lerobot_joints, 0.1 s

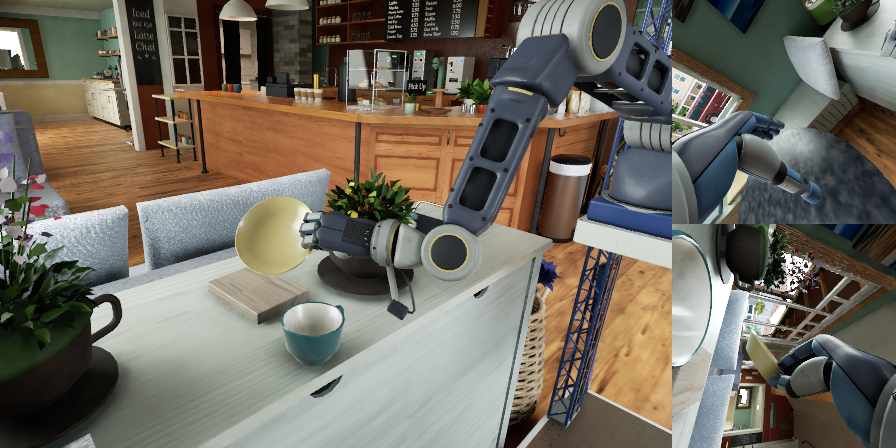R joints 13 65 3 88 57 -76 -73, 786 -437 154, -10 -91 -40, 80 -32 51, 0, tips 11 34 104, 17 45 105, 4 44 105, -10 48 101. L joints -16 -6 -9 126 -13 24 18, 599 87 380, 0 0 -100, -100 0 0, 81, tips 13 10 103, 18 -89 104, 3 -89 105, -11 -90 102. Torso joints 612. Camera 1159 29 408, -63 -69 -35, -74 67 2
{"right_j1.pos": 13.3, "right_j2.pos": 64.6, "right_j3.pos": 3.1, "right_j4.pos": 88.1, "right_j5.pos": 57.0, "right_j6.pos": -75.9, "right_j7.pos": -73.4, "right_grip.pos": 0, "right_thumb_x.pos": 11.4, "right_thumb_y.pos": 33.7, "right_thumb_z.pos": 103.7, "right_index_x.pos": 16.9, "right_index_y.pos": 44.9, "right_index_z.pos": 104.9, "right_middle_x.pos": 3.7, "right_middle_y.pos": 44.3, "right_middle_z.pos": 105.1, "right_ring_x.pos": -10.2, "right_ring_y.pos": 48.0, "right_ring_z.pos": 100.6, "left_j1.pos": -16.3, "left_j2.pos": -6.5, "left_j3.pos": -8.7, "left_j4.pos": 125.9, "left_j5.pos": -13.1, "left_j6.pos": 24.3, "left_j7.pos": 17.5, "left_grip.pos": 100, "left_thumb_x.pos": 12.6, "left_thumb_y.pos": 10.3, "left_thumb_z.pos": 103.3, "left_index_x.pos": 17.8, "left_index_y.pos": -89.0, "left_index_z.pos": 104.3, "left_middle_x.pos": 3.4, "left_middle_y.pos": -89.5, "left_middle_z.pos": 105.3, "left_ring_x.pos": -10.6, "left_ring_y.pos": -90.1, "left_ring_z.pos": 102.1, "t1.pos": 611.6}

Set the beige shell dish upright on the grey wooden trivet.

{"right_j1.pos": 15.7, "right_j2.pos": 64.6, "right_j3.pos": 4.3, "right_j4.pos": 87.0, "right_j5.pos": 56.9, "right_j6.pos": -74.9, "right_j7.pos": -66.5, "right_grip.pos": 0, "right_thumb_x.pos": 13.8, "right_thumb_y.pos": 58.5, "right_thumb_z.pos": 91.7, "right_index_x.pos": 16.4, "right_index_y.pos": 30.9, "right_index_z.pos": 98.3, "right_middle_x.pos": 3.9, "right_middle_y.pos": 40.4, "right_middle_z.pos": 103.2, "right_ring_x.pos": -9.5, "right_ring_y.pos": 40.8, "right_ring_z.pos": 96.8, "left_j1.pos": -16.3, "left_j2.pos": -6.5, "left_j3.pos": -8.7, "left_j4.pos": 125.9, "left_j5.pos": -13.2, "left_j6.pos": 24.3, "left_j7.pos": 17.5, "left_grip.pos": 100, "left_thumb_x.pos": 12.6, "left_thumb_y.pos": 10.3, "left_thumb_z.pos": 103.3, "left_index_x.pos": 17.8, "left_index_y.pos": -89.0, "left_index_z.pos": 104.3, "left_middle_x.pos": 3.4, "left_middle_y.pos": -89.5, "left_middle_z.pos": 105.3, "left_ring_x.pos": -10.6, "left_ring_y.pos": -90.1, "left_ring_z.pos": 102.1, "t1.pos": 611.7}
